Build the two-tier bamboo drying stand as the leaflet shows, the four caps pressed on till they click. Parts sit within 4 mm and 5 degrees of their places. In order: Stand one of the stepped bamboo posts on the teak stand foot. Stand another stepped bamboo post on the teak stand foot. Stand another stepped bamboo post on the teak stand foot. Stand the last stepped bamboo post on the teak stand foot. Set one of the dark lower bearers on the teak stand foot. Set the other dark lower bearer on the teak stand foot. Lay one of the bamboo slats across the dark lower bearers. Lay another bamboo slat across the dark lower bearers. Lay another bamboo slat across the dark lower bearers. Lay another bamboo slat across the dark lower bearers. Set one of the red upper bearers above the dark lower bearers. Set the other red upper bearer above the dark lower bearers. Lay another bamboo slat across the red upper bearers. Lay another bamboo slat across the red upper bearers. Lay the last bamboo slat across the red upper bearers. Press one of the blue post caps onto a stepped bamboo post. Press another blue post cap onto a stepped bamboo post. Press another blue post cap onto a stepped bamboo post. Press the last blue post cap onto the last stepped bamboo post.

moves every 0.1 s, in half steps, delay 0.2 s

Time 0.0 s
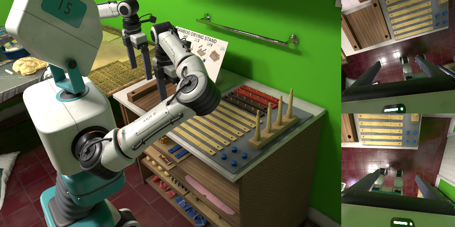C534 R484654486500600500552500415128e504598415 L451649551500600500552500415128e382594578

hold
B501500496
B504500486
B509500473
B513500460
L504500498 B516499449
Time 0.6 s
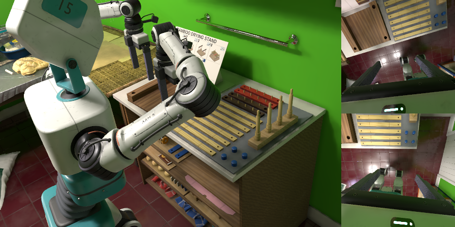C534 R486653483500600500548500412128e504598411 L456649549500600500549500413128e388594579

R502500498 L502500498 B519499440
L502500498 B522499433
B523498428
B523498426
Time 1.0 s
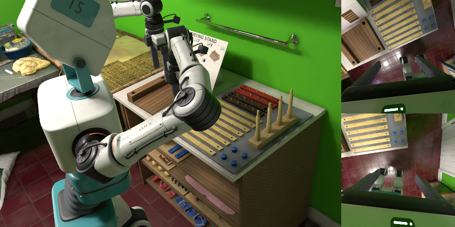C534 R497654470500600500532500405128e502598396 L480649541500600500532500405128e418594582

R498500498 B523498428
B522499432
B519499437
B517499445
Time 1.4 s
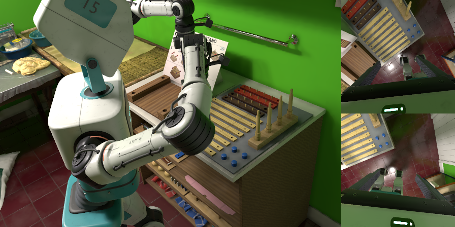C534 R507654451500600500510500401128e495598378 L506649524500600500511500401128e455594578

B514499456
B510500468
R500500502 L498500502 B506500481
B503500495
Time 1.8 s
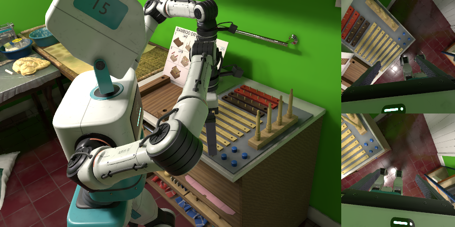C534 R511654439500600500496500400128e489598368 L520649511499600500496500400128e477594571

R500500502 L498500502 B507500512
L500500502 B517500530
L504502504 B528501546
R506502503 B535502557
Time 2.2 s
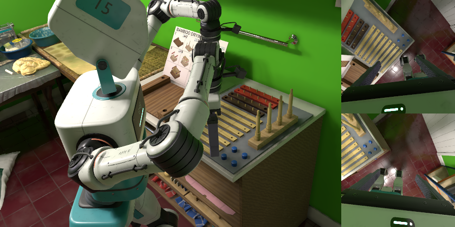C534 R515653441500600500499500400128e496598370 L521649514500600500499500400128e477594573

B538502562
L498500502 B537502560
B531502552
B523501538
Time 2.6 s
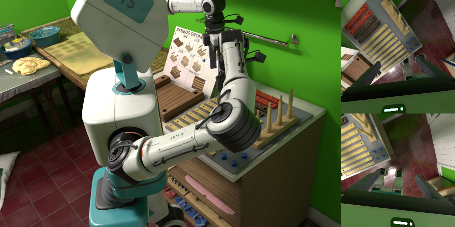C534 R534654460500600500517500401128e527598386 L527650532500600500518500402128e472594582

B512500521
L498498496
R496498496
L500498498
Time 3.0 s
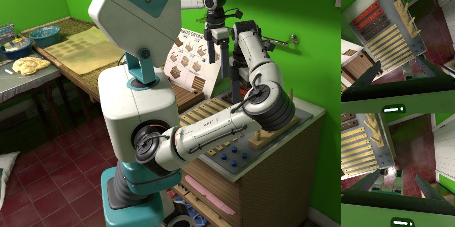C534 R540654468500600500525500403128e539598394 L528650540500600500525500403128e469594586

hold
hold
hold
R500500500
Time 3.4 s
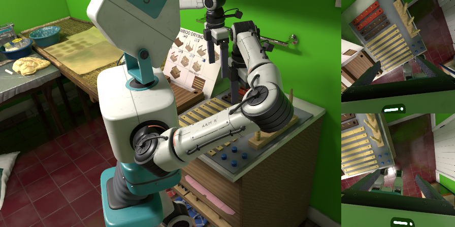C534 R540654468500600500525500403128e539598394 L528649539500600500525500403128e469594585

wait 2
R505500490 L509508493500500500460
R514500477 L520518484500498500460
R528500457 L537534472500496500460
R540500440 L554548459500494500500
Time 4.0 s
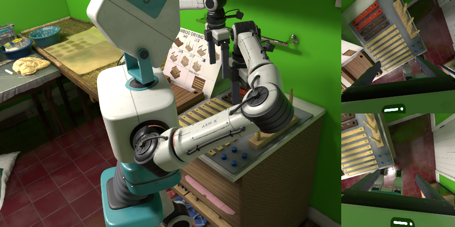C534 R541653466500600500525500403128e539599391 L530651538500600500526500403128e472594584

R550500425 L565558450500494500460
R554500417 L572562447500492498460e571506453
R557500413 L572564445500492498465e572510447
R557500413 L572564445500492498500e570518445
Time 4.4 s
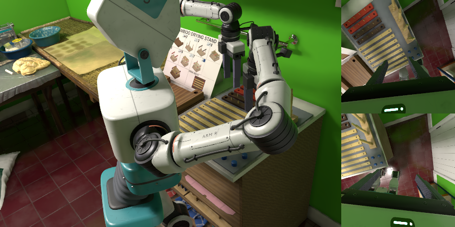C534 R552653450500600501525501403128e537605378 L543663528499600500530501405053e486595576

R557500413 L567560448498494498500e566524446
R557500415 L561552454498494498500e555526451
R552500423 L544538466e538520464
R545500434 L526524480500498498500
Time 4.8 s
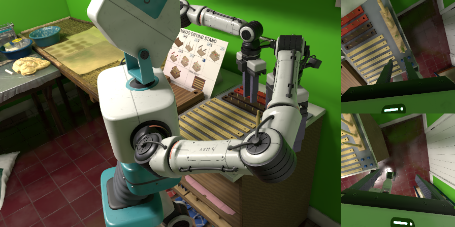C534 R564653431500600501525501403128e533610367 L558676516499600500535500406039e501600564

R531500453 L513510493
R519500472 L504502498
R509500487
hold
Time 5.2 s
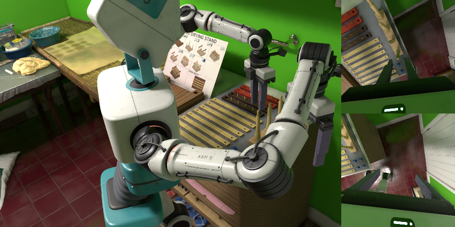C534 R571654420500600501525501403128e531613363 L561680514500600500536500407039e504602560

hold
hold
hold
hold
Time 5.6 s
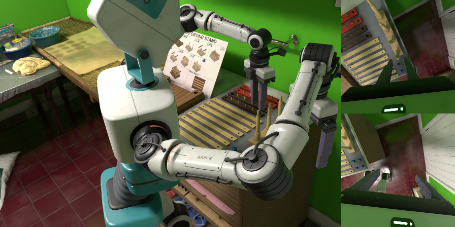C534 R572654419500600500524500403128e530613363 L561679514500600500536500407039e504602560

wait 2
L502516502500496500495
L502532502500494500500
L502548502
L502562502500498500500
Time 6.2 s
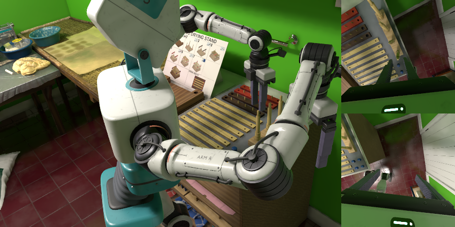C534 R572654419500600500525500403128e530613363 L562683514500600500538500408034e504603561

L502578502e514528501
L500584500
L498568498
L500544500
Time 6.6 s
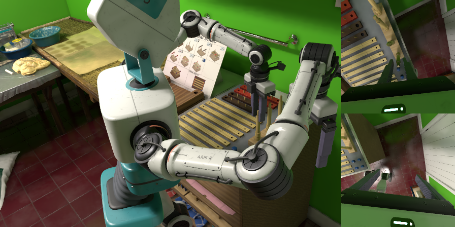C534 R572654419500600500525500403128e531613363 L562699514499600500539500408034e508610561

L502520500
L500506500
L500500500
L500500500500498500467
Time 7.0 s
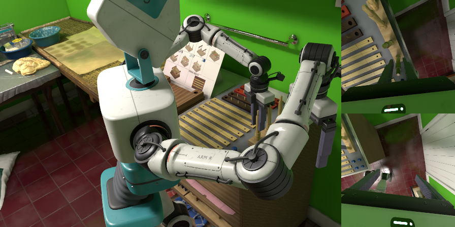C534 R572654419500600500525500403128e530613363 L562705514500600500539500408034e509613561

hold
hold
hold
hold
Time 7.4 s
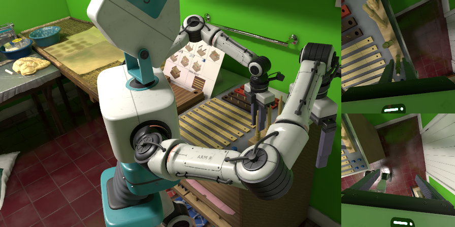C534 R572654419500600500524500403128e530613363 L562705514500600500540500408016e509613561

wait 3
L500486500
L500472500
L500460500
L498454502e488474501
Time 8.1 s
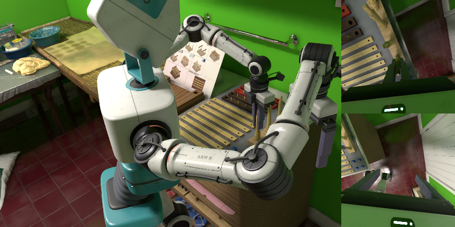C534 R572654419500600500524500403128e531613363 L562703514500600500540500408015e508612561

L493450511e481470508
L483452526
L467462551
L453474572
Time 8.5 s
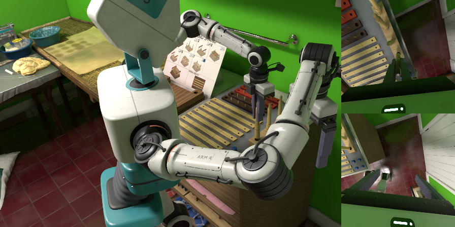C534 R572654419500600500524500403128e530613363 L561693516500600500540500408015e504606564

L443486585e433490572
L441494589e427496571
L439498590e423502567
L439500590
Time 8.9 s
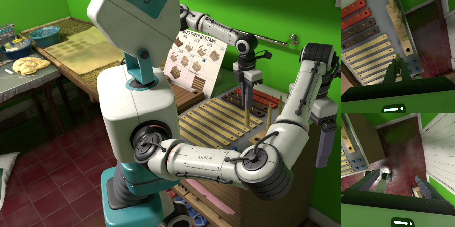C534 R572654419500600500525500403128e530613363 L550688532501600500540500408015e490604579

L439500590500498502500
L439500590
L441500591e414544552
Re496492500 L441502593
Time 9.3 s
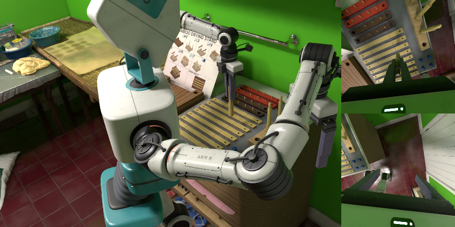C534 R572654419500600500525500403128e530613362 L537688552500600499541499409015e471609593

R500498500 L441502593e414554538
L441500591e417560530
L439502592e418556520
L439500592e418550512
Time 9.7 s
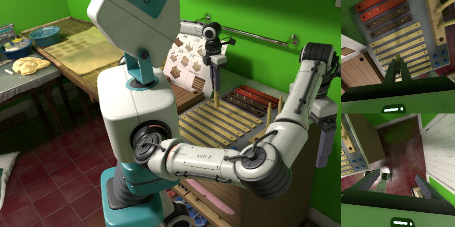C534 R572653419500600500525500403128e530612362 L524688572500600499541499409015e451621602

L439500592502498502500
L441500593
L441500593
L441500593
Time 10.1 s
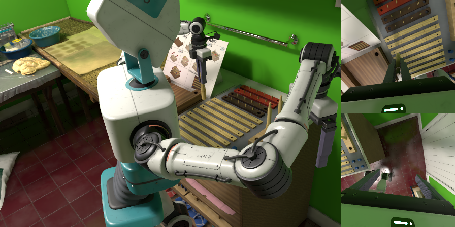C534 R572653419500600500525500403128e530612362 L510688592500600499541499409015e434632603

L440500595
L440500595504498500500
L439500592e471536489
L439500592
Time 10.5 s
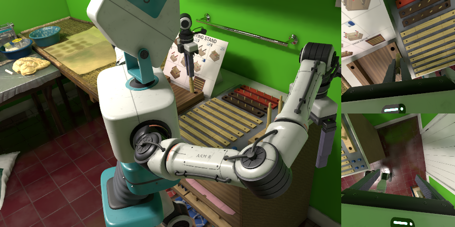C534 R572653419500600500525500403128e530612362 L497688612500600499541499409015e424641601

L440500595
R500500500 L440502595502498502500
L440500595
L438500594
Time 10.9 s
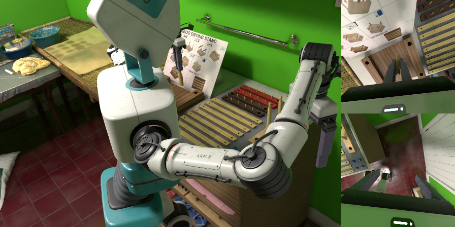C534 R572653419500600500525500403128e530612362 L484689632501600499542499409015e420645600

L438502594
L441506593
L447510587
L454512576
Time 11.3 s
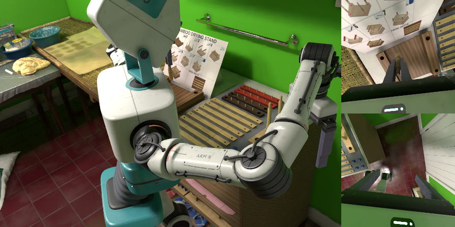C534 R572653419500600500525500403128e530612362 L470689652500600498543498410015e421643600

L466510555
L481508534
L492504517
hold
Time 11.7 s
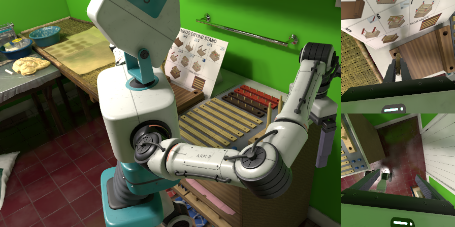C534 R572653419500600500525500403128e530612362 L461692666500600499543499410015e426639602

hold
L500498502500498500500
hold
hold
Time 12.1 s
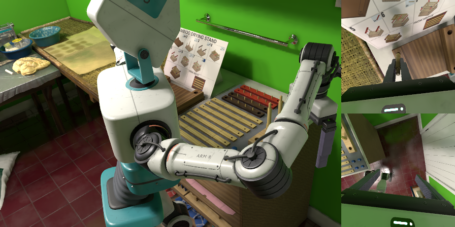C534 R572653419500600500524500403128e530612362 L460693667500600500543500410015e426639602

hold
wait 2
L504508498
L504516496500502498500
L502522496
